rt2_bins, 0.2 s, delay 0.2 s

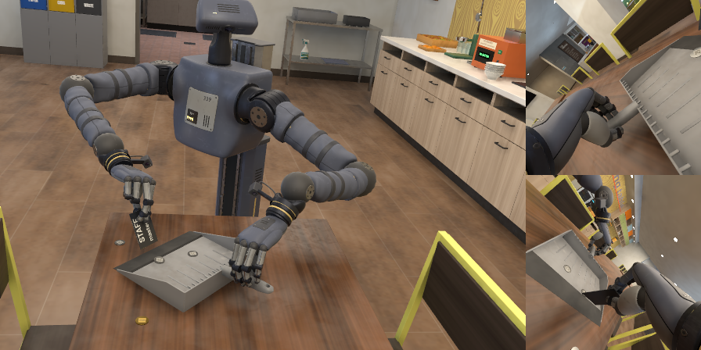R 560 247 90, 37 51 -78, -5 85 53, 0, tips 15 39 124, 23 49 125, 6 50 124, -10 43 56, -22 42 51. L 526 527 52, 28 10 -96, -96 10 -27, 19, tips 15 -27 124, 20 -62 125, 4 -60 126, -12 -61 122, -27 -58 109. Camera 1246 1041 661, -76 -52 -39, -60 79 11

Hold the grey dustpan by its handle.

0 131 105 128 116 128 128 255 127 128 128 128 128 128 128 128 128 128 128 128 128 128 128 136 114 128 127 129 127 245 128 128 128 128 128 128 128 128 128 128 128 128 128 128 128
